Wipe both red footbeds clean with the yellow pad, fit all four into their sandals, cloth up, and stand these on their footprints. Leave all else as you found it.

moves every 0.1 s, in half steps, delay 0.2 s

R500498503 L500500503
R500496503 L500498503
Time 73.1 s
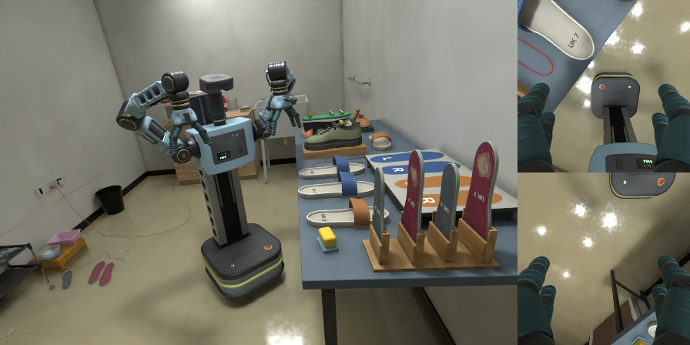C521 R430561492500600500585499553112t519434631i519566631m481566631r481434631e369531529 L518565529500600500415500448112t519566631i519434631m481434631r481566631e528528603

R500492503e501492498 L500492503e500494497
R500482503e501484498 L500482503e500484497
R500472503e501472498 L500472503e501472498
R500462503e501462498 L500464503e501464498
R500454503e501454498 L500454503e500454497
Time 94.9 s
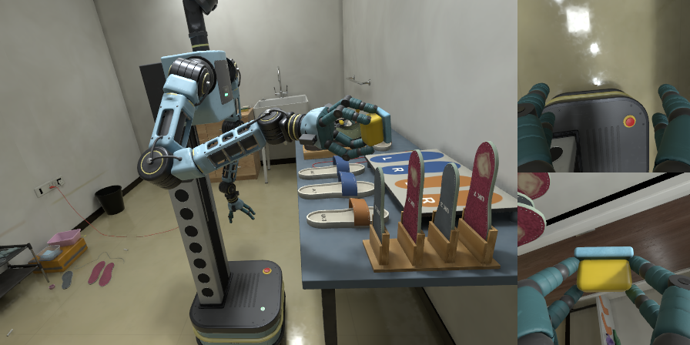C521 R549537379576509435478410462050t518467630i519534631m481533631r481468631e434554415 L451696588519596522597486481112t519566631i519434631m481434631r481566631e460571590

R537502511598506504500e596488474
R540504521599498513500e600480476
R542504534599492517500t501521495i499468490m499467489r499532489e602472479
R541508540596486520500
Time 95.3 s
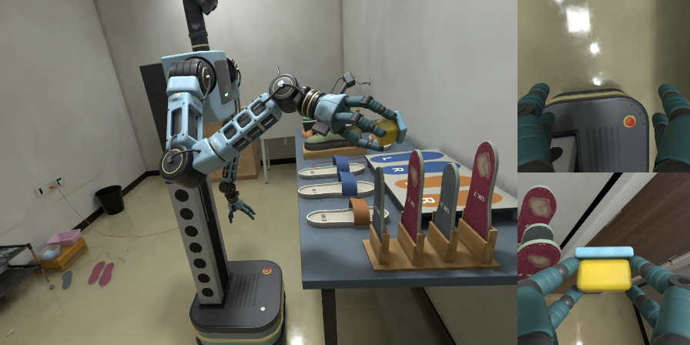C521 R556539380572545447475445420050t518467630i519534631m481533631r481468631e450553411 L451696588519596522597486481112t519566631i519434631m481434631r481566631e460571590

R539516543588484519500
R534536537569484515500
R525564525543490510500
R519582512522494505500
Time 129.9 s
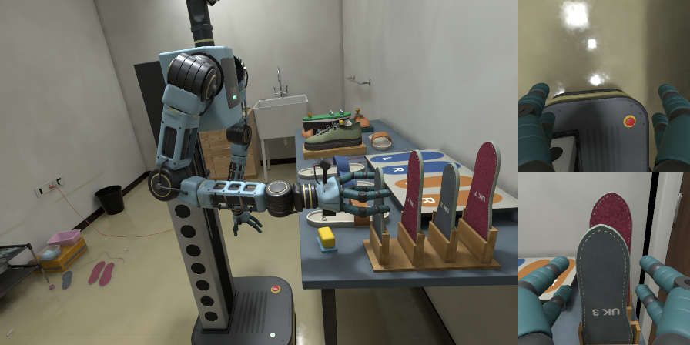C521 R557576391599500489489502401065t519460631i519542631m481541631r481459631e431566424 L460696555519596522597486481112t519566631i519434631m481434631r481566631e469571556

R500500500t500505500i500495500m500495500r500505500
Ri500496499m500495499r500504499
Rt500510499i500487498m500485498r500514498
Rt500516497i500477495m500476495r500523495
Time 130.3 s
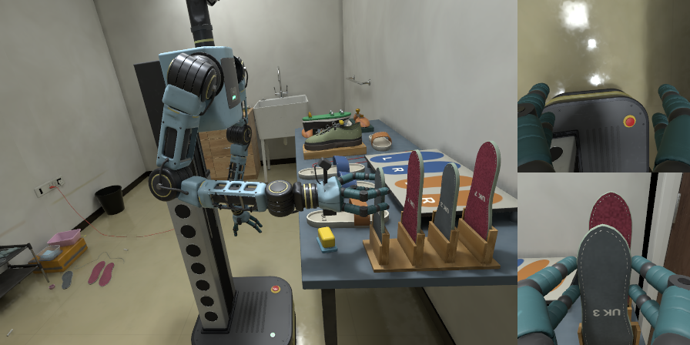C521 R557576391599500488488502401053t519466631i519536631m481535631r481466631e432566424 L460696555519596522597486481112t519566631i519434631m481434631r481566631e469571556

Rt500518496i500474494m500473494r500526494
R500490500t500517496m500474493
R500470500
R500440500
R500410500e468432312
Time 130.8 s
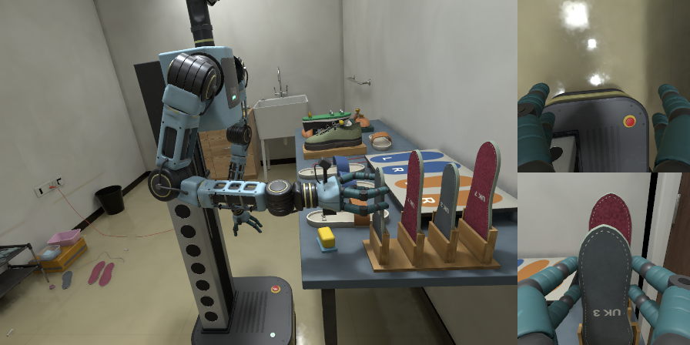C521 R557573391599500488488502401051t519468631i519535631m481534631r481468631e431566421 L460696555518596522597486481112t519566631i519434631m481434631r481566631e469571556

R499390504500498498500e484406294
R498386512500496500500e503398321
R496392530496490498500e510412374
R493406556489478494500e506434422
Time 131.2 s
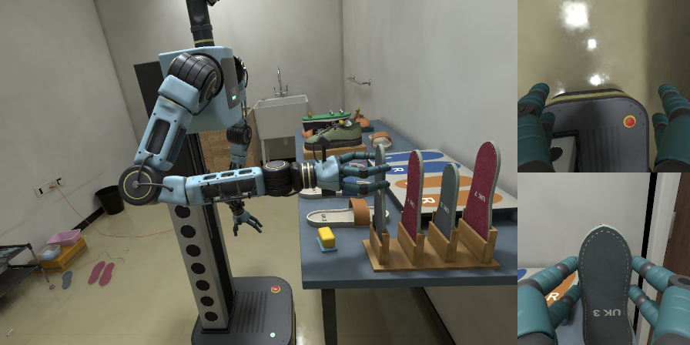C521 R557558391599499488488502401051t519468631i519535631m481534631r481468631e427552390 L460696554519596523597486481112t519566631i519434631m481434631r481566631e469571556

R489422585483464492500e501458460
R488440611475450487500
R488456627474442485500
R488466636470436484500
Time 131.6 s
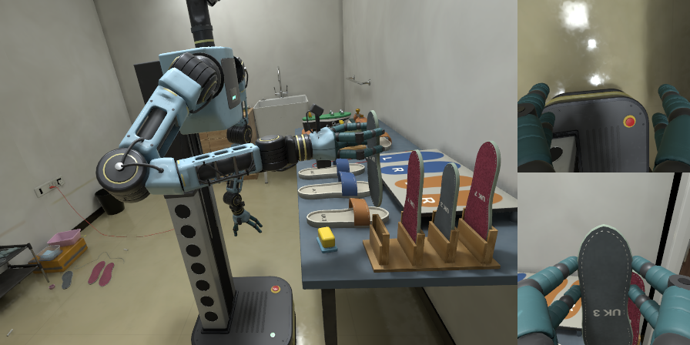C521 R556544404600496506506494400051t519468631i519535631m481534631r481468631e427543380 L460696555519596522597486481112t519566631i519434631m481434631r481566631e470571557

R485472635468434484500
R477478634466432483500
R467486631462430483500e540510487
R453496627458428484500e548498474
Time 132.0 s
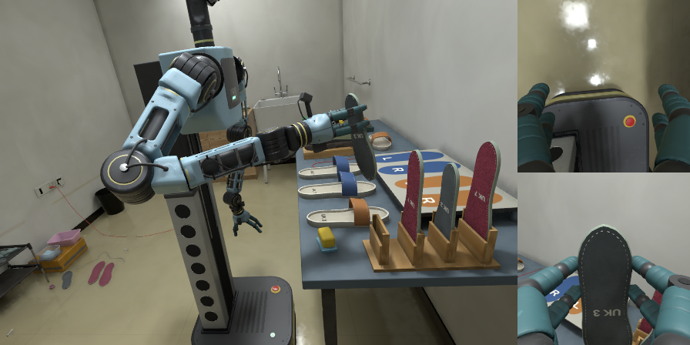C521 R553538427590491543539475412051t519468631i519535631m481534631r481468631e431545379 L460696555519596522597486481112t519566631i519434631m481434631r481566631e470571556

R442506622454426484500e553488465
R431520616450426483500e562480460
R424532607448424483500e570472455
R419544594444424483500e579466454
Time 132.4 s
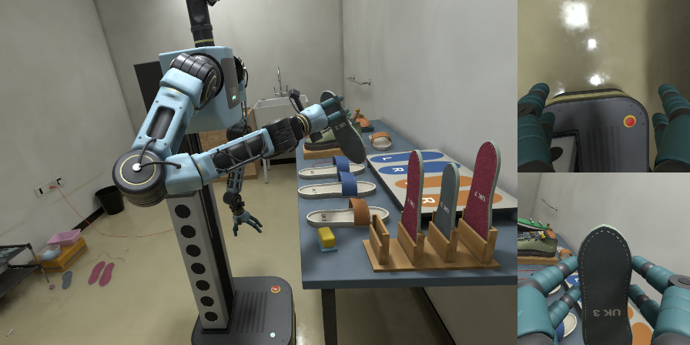C521 R543538449564499576566451444051t519468631i519535631m481534631r481467631e440544374 L460696555519596522597486481112t519566631i519434631m481434631r481566631e469571556

R416556576440424484500e582462458
R412570555433426485500e579468468
R413584531429428485500e573476479
R416596511427430485500
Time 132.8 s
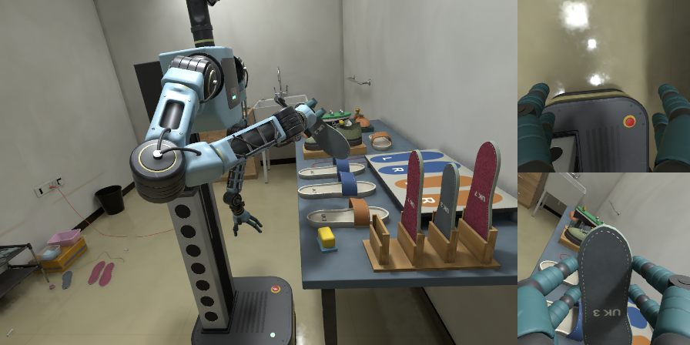C521 R528547464528524593574433495051t519468631i519535631m481534631r481467631e452538367 L460696555518596522597486481112t519566631i519434631m481434631r481566631e469571556

R423602490423432486500
R433604471419436488500
R446600451417440487500
R456592432415442489500
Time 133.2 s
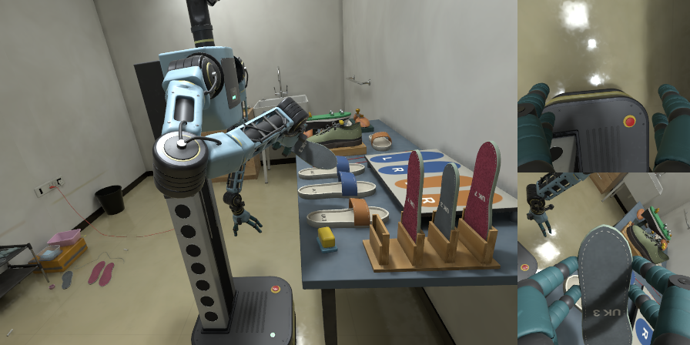C521 R513567463494565576557440556051t519468631i519535631m481534631r481467631e463537366 L460696555518596522597486481112t519566631i519434631m481434631r481566631e469571556

R467582413411446488500
R475576398409448488500
R481564399415456489500
R483548413429464491500
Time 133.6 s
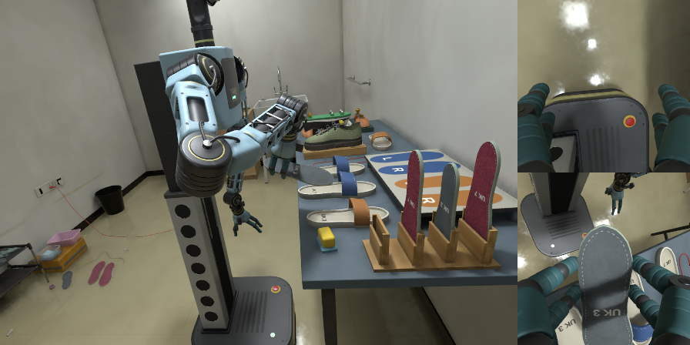C521 R507581450482591538533469589051t519468631i519535631m481534631r481467631e472539368 L460696555518596522597486481112t519566631i519434631m481434631r481566631e469571556

R488530438450476494500
R492514467472486496500
hold
R499502496494498499500
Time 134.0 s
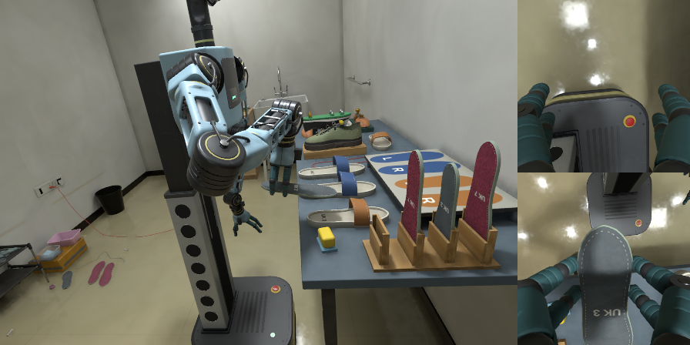C521 R504587437483598505517498599051t519468631i519535631m481534631r481468631e475540370 L460696555518596522597486481112t519566631i519434631m481434631r481566631e469571556

R500500500
hold
R502500500
R506512499
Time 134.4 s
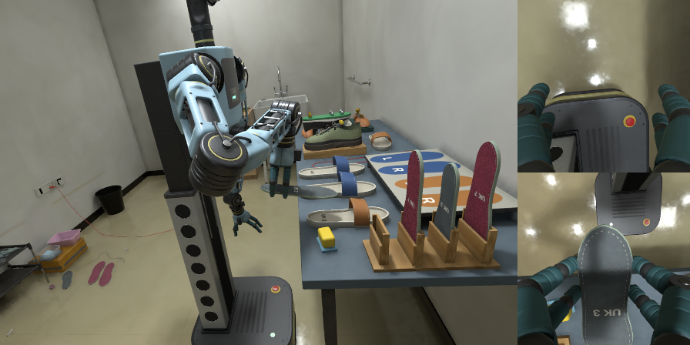C521 R504588437483598502516501599051t519468631i519535631m481534631r481468631e476540370 L460696555518596522597486481112t519566631i519434631m481434631r481566631e469571556

R514526498500498500500
R527544497500498502500
R539558497502496502500
R551560495
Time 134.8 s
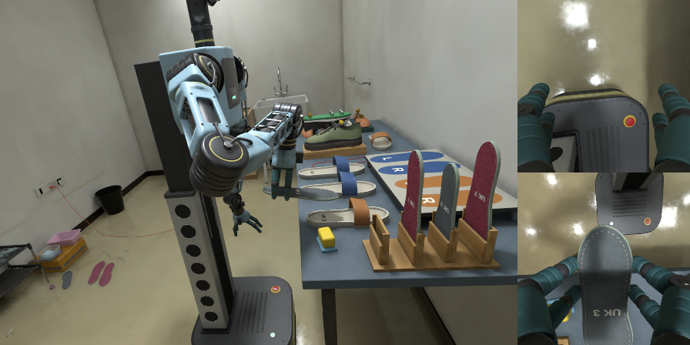C521 R506591437482598502515501599051t519468631i519535631m481534631r481468631e476541371 L460696555519596522597486481112t519566631i519434631m481434631r481566631e469571556

R555556493
R559546494
R559538494499500494500
R559532494499500492500
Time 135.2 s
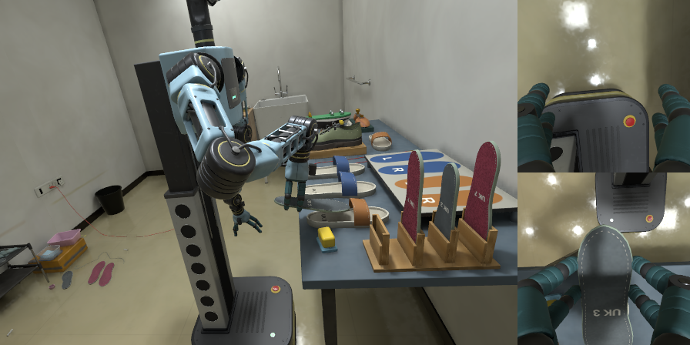C521 R516601436481598502514500599051t519468631i519535631m481534631r481468631e479545374 L460696555518596522597486481112t519566631i519434631m481434631r481566631e469571556

R557528495499500490500
R553524495499500490500
R549522494498500488500
R547518496498500488500
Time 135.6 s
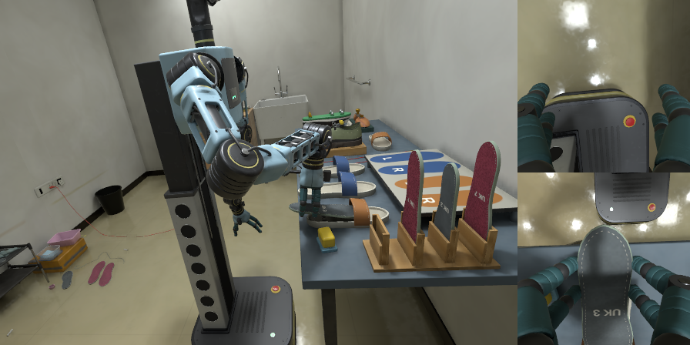C521 R526607435485599502514500599051t519468631i519535631m481534631r481468631e483546377 L460696555518596522597486481112t519566631i519434631m481434631r481566631e469571556

R545516498498500488500
R543514497500500488500
R536510499499500490500
R529506498
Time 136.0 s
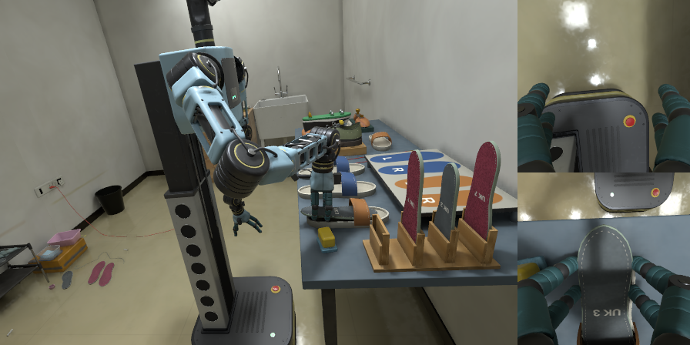C521 R534610434491600501514500599051t519468631i519535631m481534631r481468631e485548380 L460696555518596522597486481112t519566631i519434631m481434631r481566631e469571556

R520504499499500496500
hold
R504500501
R500500500500500498500
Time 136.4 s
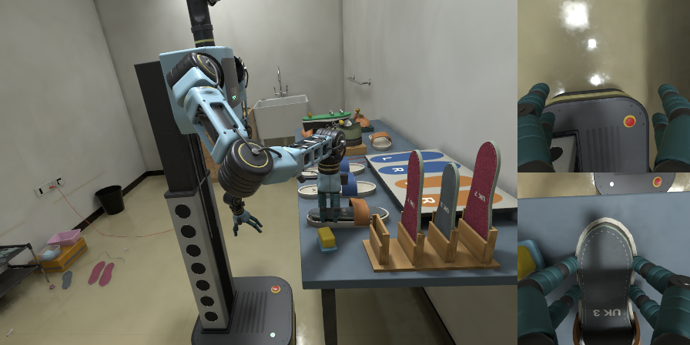C521 R538611434494600500514500599051t519468631i519535631m481534631r481468631e487548381 L460696555518596522597486481112t519566631i519434631m481434631r481566631e469571556

hold
hold
hold
R498498502500502500500
hold
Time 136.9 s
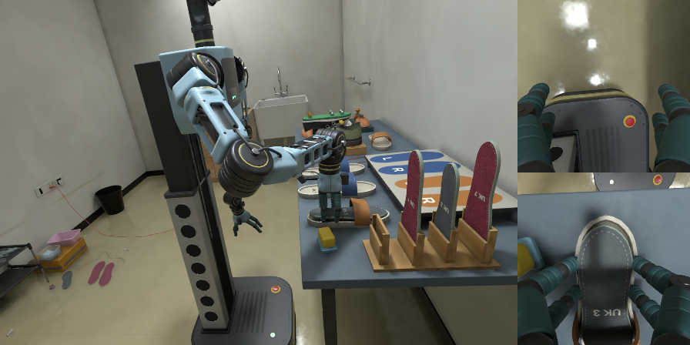C521 R539611434495600501514500599051t519468631i519535631m481534631r481468631e486548381 L460696555518596522597486481112t519566631i519434631m481434631r481566631e469571556

R498498502500504500500
R498498502
hold
R498498502500502500500
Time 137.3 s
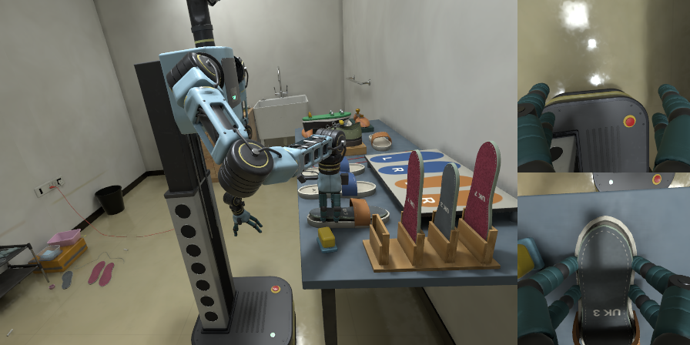C521 R539611434495600501515500599051t519468631i519535631m481534631r481468631e486548381 L460696555518596522597486481112t519566631i519434631m481434631r481566631e469571556

hold
hold
hold
R498498500t500508499i500487498m500486498r500513498
R498496500t501500500i500501500m500499500r500499500
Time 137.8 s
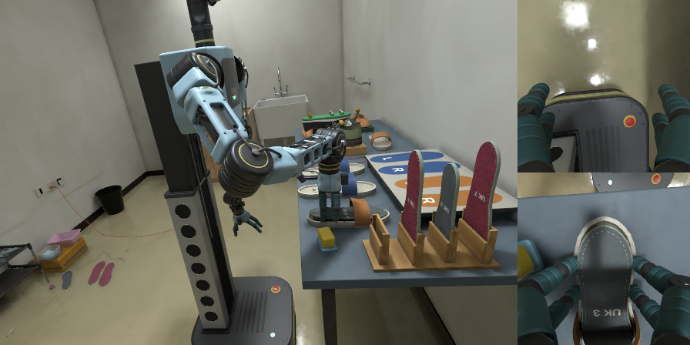C521 R538611434495600501516500599052t519467631i519535631m481535631r481467631e486548381 L460696555518596522597486481112t519566631i519434631m481434631r481566631e469571556

R498494500t500498500i500502500m500502500r500498500
Rt500496500i500504500m500504500r500496500
Rt499493500i500505500m500506500r500494500
Ri500505500r500494500
Ri500501500m500502500r500496500
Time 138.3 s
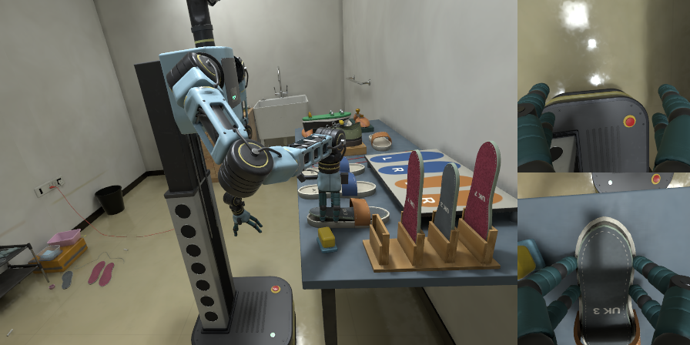C521 R538610434495600501516500599059t519463631i519539631m481538631r481463631e486548381 L460696555518596522597486481112t519566631i519434631m481434631r481566631e469571556

Rt500499500
R498496502500500498500t500512500i500488500m500488500r500512500
R498490502501502494500r500512500
R502488500499502490500t500512500i500488500m500488500r500512500
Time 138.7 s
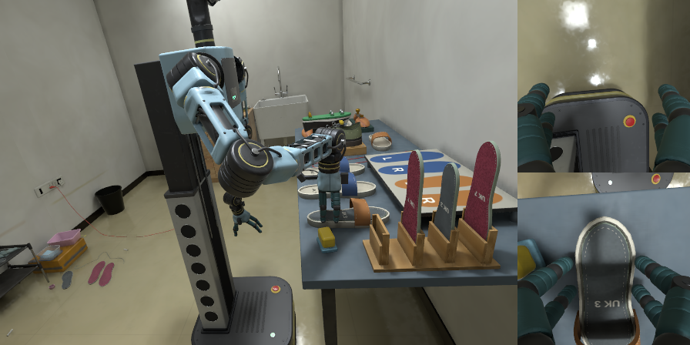C521 R538610434495600501516500599061t518462631i519539631m481539631r481461631e486548381 L460696555518596522597486481112t519566631i519434631m481434631r481566631e469571556

R510490499t500501500i500498500m500498500r500502500
R518496498499500494500t500506499i500491498m500491498r500508498
R522502499t500504500i500495500m500495500r500505500
R520508499t500505499i500492498m500492498r500508498
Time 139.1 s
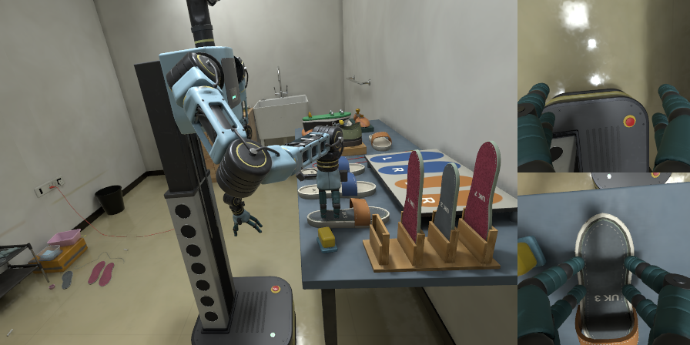C521 R540608434499600501517500599041t518472631i519529631m481529631r481472631e486547380 L460696555518596522597486481112t519566631i519434631m481434631r481566631e469571556

R512514500t500510498i500484496m500484496r500516496
R506516499t500503499i500495499m500495499r500504499
R500514500t500498501i500503501m500503501r500497501
hold
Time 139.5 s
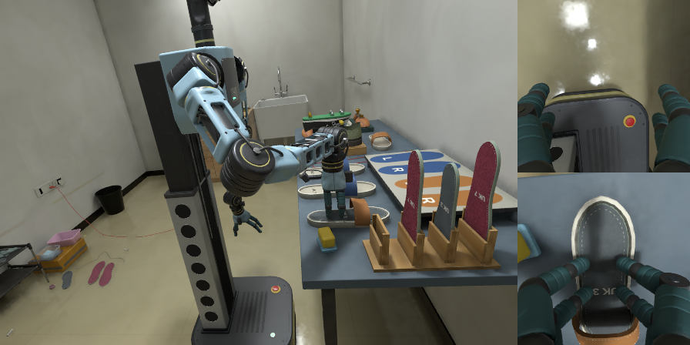C521 R543611433500600500517500599019t518481629i519516629m481516629r481484629e487548381 L460696555518596522597486481112t519566631i519434631m481434631r481566631e469571556

R498504500i500506502m500506502r500494502
hold
Rt500497501m500503501
Ri500502501r500498501
Rt500497501m500503501r500497501
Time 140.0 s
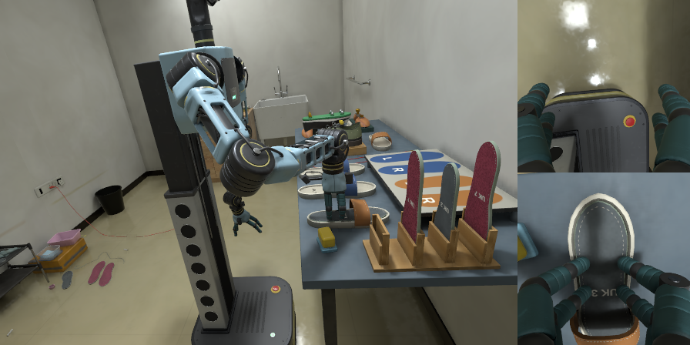C521 R543611434500600500517500599029t518477631i519523631m481522631r481478631e487548382 L460696555519596522597486481112t519566631i519434631m481434631r481566631e469571556

R498500500t500491501i500507500m500509501r500491501
R498484500t500477500i500518500m500523500r500477500
R498462500502502500500t500462497i500529499m500530499r500461497
R500434498506510497500t500470498i500526500m500525499r500470498
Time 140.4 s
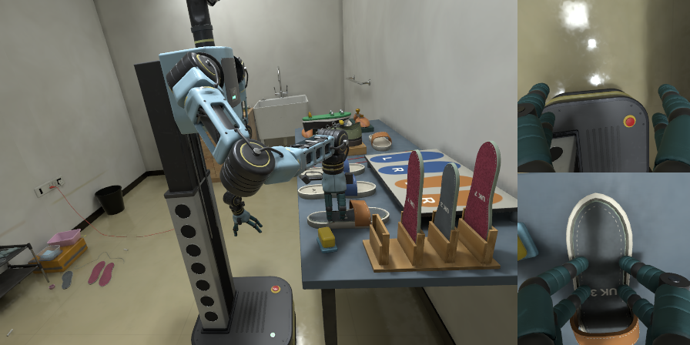C521 R543611434500600500517500599038t518473631i519527631m481527632r481474631e487548381 L460696555518596522597486481112t519566631i519434631m481434631r481566631e469571556

R504418499515522494500t500487499m500515499r500485499
R512420498530542486500t500501501m500506500r500498501
R519434494543560481500m500502500r500502501
R521444491553572477500t500503501
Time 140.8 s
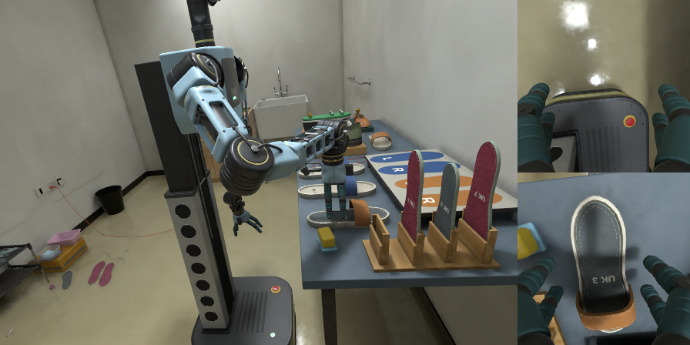C521 R544600433503600505525494597096t518441630i519553632m481554631r481443630e485545378 L460696555518596522597486481112t519566631i519434631m481434631r481566631e469571556

R522448489557578477500
R522448485559578477500r500501500
R523448481561578480500
R525446477563578482500
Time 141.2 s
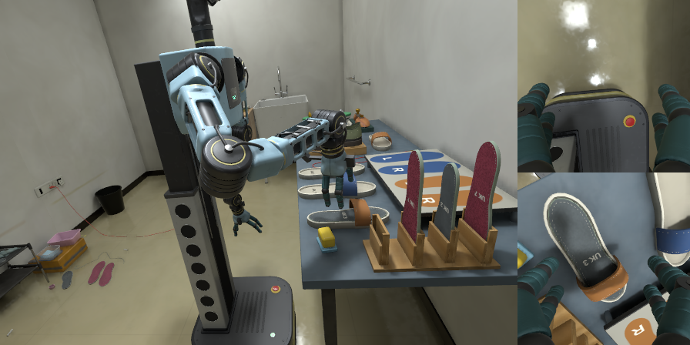C521 R548591432522593530558463572094t518445631i519555631m481555631r481444631e473541370 L460696555518596522597486481112t519566631i519434631m481434631r481566631e469571556

R524446473565578482500
R524446467567578484500
R523448463569576485500
R522452458571574485500e427488501
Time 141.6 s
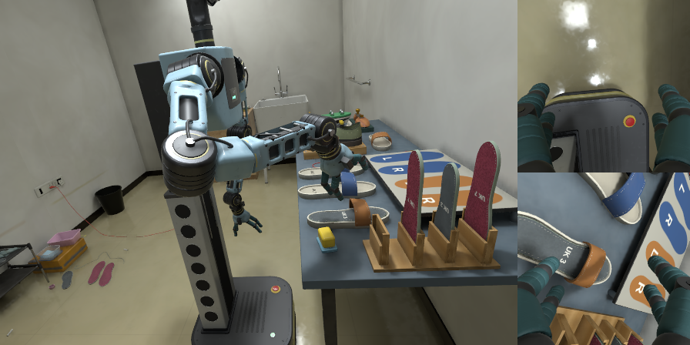C521 R553582428549575544576438522094t518445631i519555631m481555631r481445631e460533364 L460696555518596522597486481112t519566631i519434631m481434631r481566631e469571556

R520456452571574485500e416530525
R517462444571572485500e404570556
R515468431571572483500e402598586
R512474421573572481500e405606611
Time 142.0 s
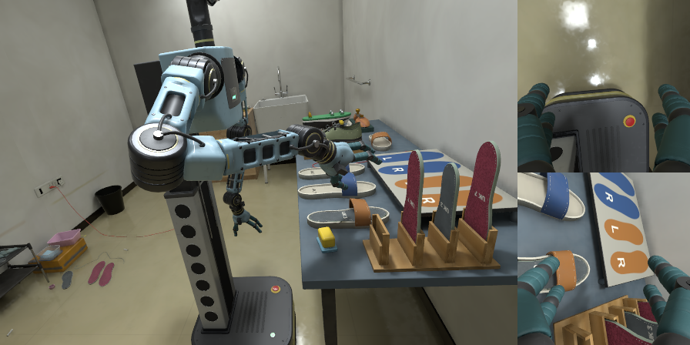C521 R558573421574552543567436463094t518445631i519555631m481555631r481445631e447535366 L460696554518596522597486481112t519566631i519434631m481434631r481566631e469571556

R509480414573572479500e419606629
R504482410572570473500e434594637
R500486405571568469500e454582639
R502490407567562468500
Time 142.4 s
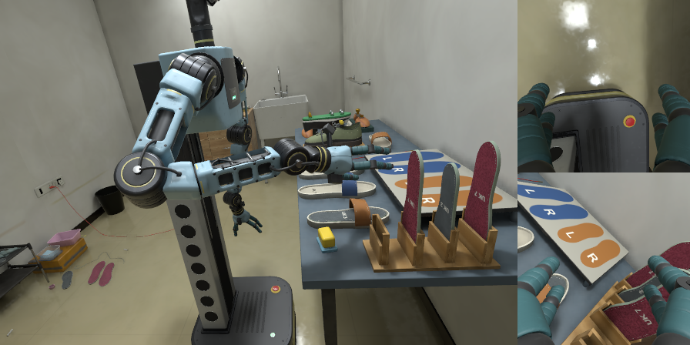C521 R560567408593528526536457417094t518445631i519555631m481555631r481445631e433552385 L460696555519596522597486481112t519566631i519434631m481434631r481566631e470571557

R507494412558554469500
R519500430545542476500
R533506450531530482500
R548512470517518490500
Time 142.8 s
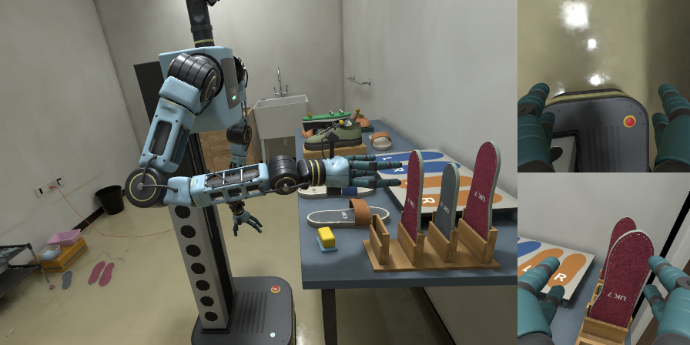C521 R562564390600504496496492400094t518445631i519555631m481555631r481445631e431562402 L460696555519596522597486481112t519566631i519434631m481434631r481566631e470571556

R556516485
R553516493
R541512495
R525508497
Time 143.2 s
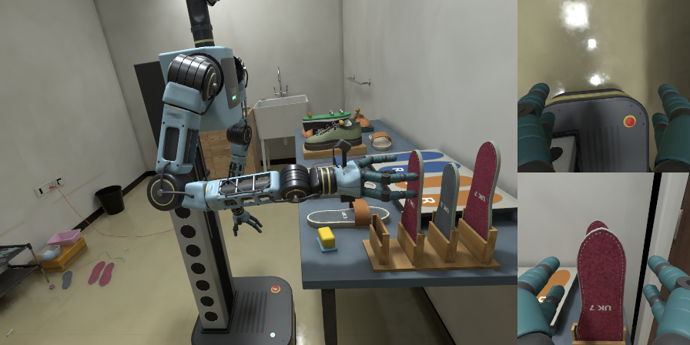C521 R569566386599500489489500401094t518445631i519555631m481555631r481445631e441567407 L460696555519596522597486481112t519566631i519434631m481434631r481566631e469571556

hold
hold
hold
R499496504t500505500i500495500m500494500r500506500
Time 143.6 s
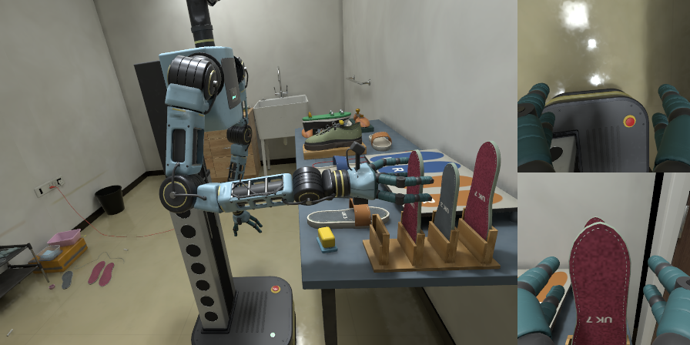C521 R574568386599500489489500401094t518445631i519555631m481555631r481445631e444568407 L460696555518596522597486481112t519566631i519434631m481434631r481566631e469571556

R499494506t500511500i500489500m500488500r500512500
Rt500511500r500512500
Rt500511500i500489500m500489500r500512500
Rt500511500i500489500m500489500r500511500
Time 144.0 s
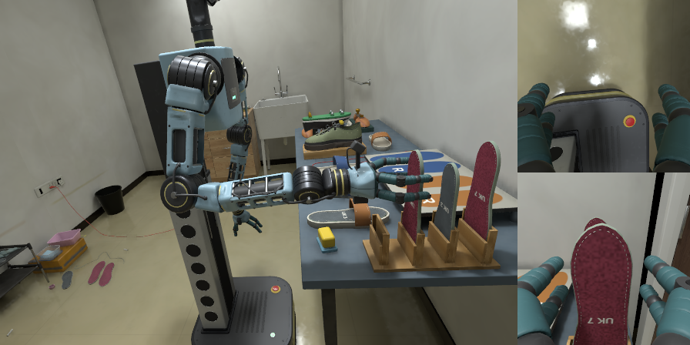C521 R574567386599500488488500401077t518454631i519547632m481546631r481454631e444568408 L460696555518596522597486481112t519566631i519434631m481434631r481566631e469571556

Rt500504500i500490500m500495500r500505500
R500500500t500505500i500496500m500495500r500505500
Ri500497500m500495500r500505500
Rt500510498i500487498m500485498r500516498
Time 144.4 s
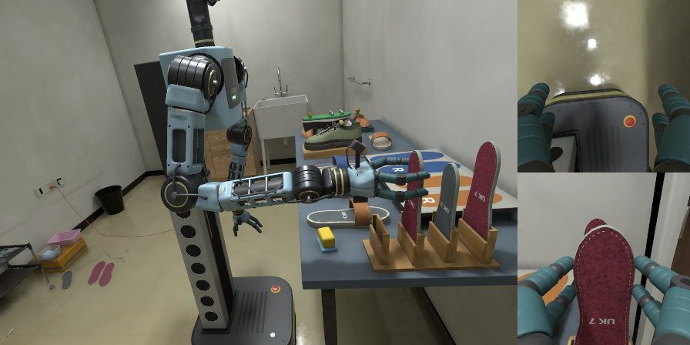C521 R574567386599500488488500401061t518462631i519540631m481540631r481462631e444568408 L460696555519596522597486481112t519566631i519434631m481434631r481566631e469571556

Rt500516497i500476496m500475496r500525495
R500488500t500517497i500473495m500472495r500527495
R500468500i500474495r500526495
R500438498
R498408498
R498386500500498500500
